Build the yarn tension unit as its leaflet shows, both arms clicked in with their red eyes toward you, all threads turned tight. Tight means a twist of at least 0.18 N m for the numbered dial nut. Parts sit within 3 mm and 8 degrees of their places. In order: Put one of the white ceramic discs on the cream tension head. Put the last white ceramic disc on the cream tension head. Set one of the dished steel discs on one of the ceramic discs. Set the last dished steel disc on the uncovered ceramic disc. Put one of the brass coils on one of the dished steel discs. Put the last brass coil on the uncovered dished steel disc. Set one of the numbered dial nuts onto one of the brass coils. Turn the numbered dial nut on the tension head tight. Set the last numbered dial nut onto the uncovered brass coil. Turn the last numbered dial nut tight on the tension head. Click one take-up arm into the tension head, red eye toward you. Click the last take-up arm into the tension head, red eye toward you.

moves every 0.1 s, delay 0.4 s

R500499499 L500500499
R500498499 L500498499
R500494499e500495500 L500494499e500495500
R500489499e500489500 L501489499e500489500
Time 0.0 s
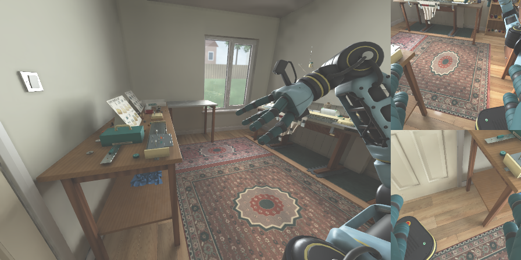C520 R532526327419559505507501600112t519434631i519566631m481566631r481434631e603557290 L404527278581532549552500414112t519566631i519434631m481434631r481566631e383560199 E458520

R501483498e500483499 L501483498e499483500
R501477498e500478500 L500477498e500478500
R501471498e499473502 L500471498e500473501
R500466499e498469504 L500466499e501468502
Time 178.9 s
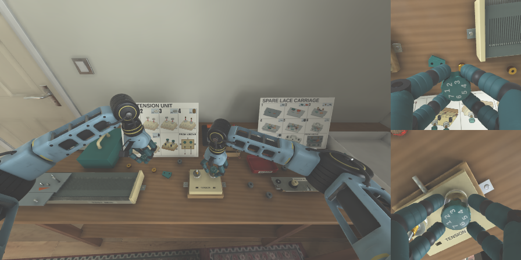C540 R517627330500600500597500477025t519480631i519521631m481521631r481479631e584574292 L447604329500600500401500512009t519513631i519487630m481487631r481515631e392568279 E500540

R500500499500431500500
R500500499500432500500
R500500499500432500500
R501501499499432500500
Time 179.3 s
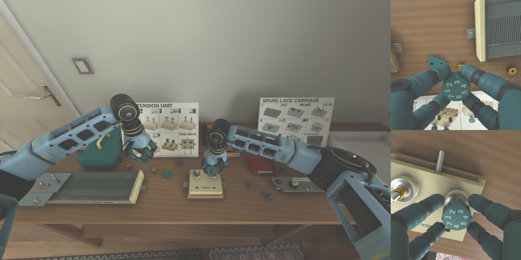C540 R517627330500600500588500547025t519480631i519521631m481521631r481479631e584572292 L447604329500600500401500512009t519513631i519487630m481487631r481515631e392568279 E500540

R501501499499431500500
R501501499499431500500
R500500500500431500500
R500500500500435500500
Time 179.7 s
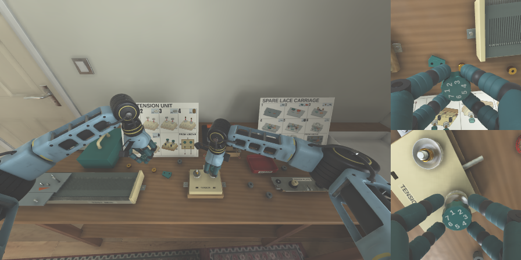C540 R517626329500600500516500599025t519480631i519521631m481521631r481479631e585570293 L447604329500600500401501512009t519513631i519487630m481487631r481515631e392568279 E500540

R500501499500454500500
hold
hold
hold
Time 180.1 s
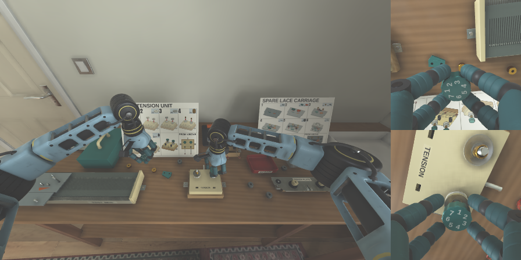C540 R517626330500600500447500585025t519480631i519521631m481521631r481479631e584568293 L447604329500600500401500512009t519513631i519487630m481487631r481515631e392568279 E500540

R501500499500500500500
hold
hold
R500501499500501500500t500506500i500495500m500495500r500505500
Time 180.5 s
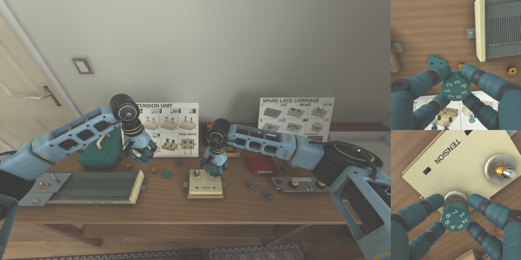C540 R517627329500600500424500565025t519480631i519521631m481521631r481479631e584568293 L447604329500600500401501512009t519513631i519487630m481487631r481515631e392568279 E500540

R500501500501502500500
R500501500501503500500t500506500i500495500m500495500r500505500
R501501499501503500500t500506500i500495500m500495500r500505500
R501500499500504500500t500506500i500495500m500495500r500499500
R500500499500506500500t500506500i500495500m500499500r500499500
R500501499500521501500t500502499i500498499m500497499r500503499
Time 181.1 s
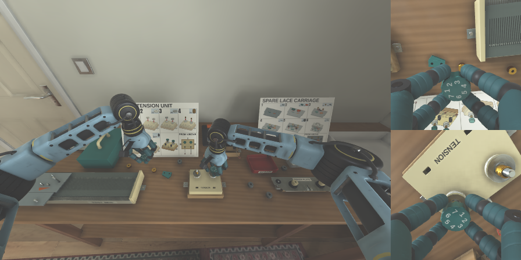C540 R517627330500600500425500566015t519486631i519517631m481517631r481483631e584568293 L447604329500600500401500512009t519513631i519487630m481487631r481515631e392568279 E500540

R500501499500537501500t499505497i500494497m500492497r500509497
R501501499500552500500t499508495i500490495m500486494r500514495
R500501499500560500500t500509496i500488495m500485494r500514495
R500500500500564500500
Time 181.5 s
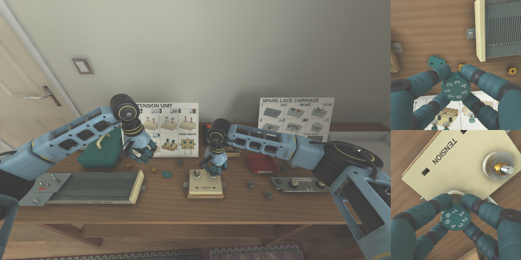C540 R517626330500600500432500573008t519489632i519513632m481515632r481483631e585568293 L447604329500600500401501512009t519513631i519487630m481487631r481515631e392568279 E500540

R500500499501565500500
R500500499501565500500
R500500499501565500500
R500500499500565500500
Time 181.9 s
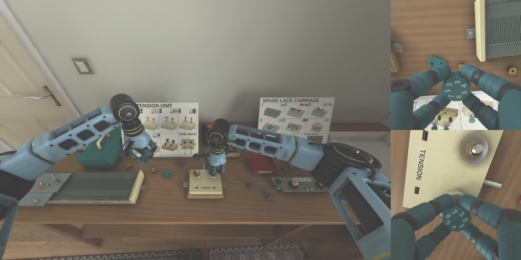C540 R517627330500600500491500600005t519490630i519512630m481513631r481487630e584570293 L447604329500600500401501512009t519513631i519487630m481487631r481515631e392568279 E500540

R501500499500564500500
R500500499500564500500
R500500499501565500500
R500500498501565500500
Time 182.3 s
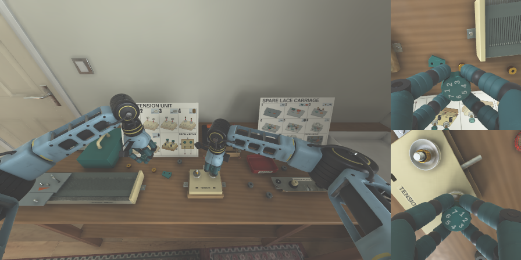C540 R517627330501600500564500577005t520491630i519512630m481513631r481487630e584571292 L447604329500600500401500512009t519513631i519487631m481487631r481515631e391568279 E500540

R500500498501565500500
R500500498501565500500
R500500498500565500500
R500500498500565500500
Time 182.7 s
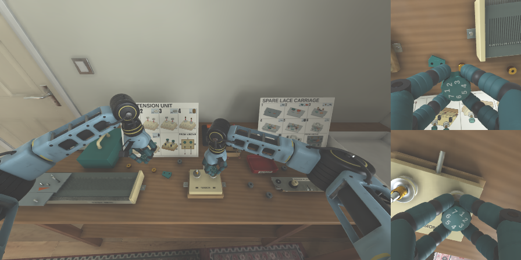C540 R517627330500600500600500501005t520491630i519512630m481513631r481487630e584573292 L447604329500600500401500512009t519513631i519487630m481487631r481515631e391568279 E500540

R500500498500564500500
R500500498500564500500
R500500498500565500500
R500500498500565500500
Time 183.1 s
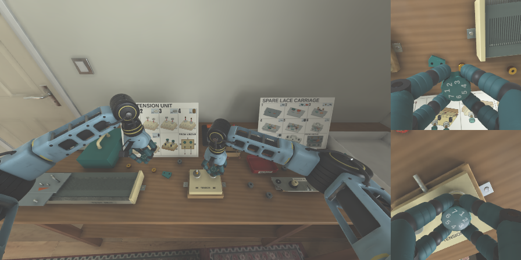C540 R517627330500600500578500438005t520491631i519512630m481513631r481487630e584575291 L447604329500600500401500512009t519513631i519487630m481487631r481515631e391568279 E500540

R500500498500563500500
R500500499500555500500
R499500499500545500500
R499500499500538500500
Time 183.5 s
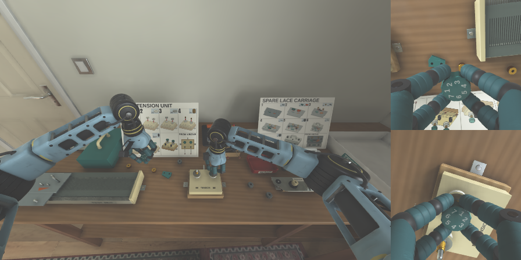C540 R517627329500600499503499400005t520490631i519511630m481513631r481488630e583578291 L447604329500600500401500512009t519513631i519487630m481487631r481515631e391568279 E500540

R499500499500534500500
R499500499500534500500
R499500499500534499500
R499500499500534499500
